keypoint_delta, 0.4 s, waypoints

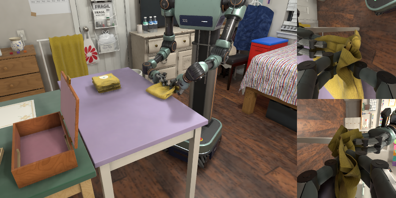R 87 544 1229, 47 21 -86, 13 -98 -17, 2, tips 0 -13 147, 12 6 148, -12 7 148. L 135 539 1156, -41 70 58, 40 71 -57, 0, tips 0 7 142, 12 -10 145, -12 -10 145. Base. Camera 563, -1 46 89, 100 3 0

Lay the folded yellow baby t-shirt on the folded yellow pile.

R500500500500495499499504501t500531482i500476486m500477487 L501498501505515487486479513t500516504i500490501m500489501 B500500500
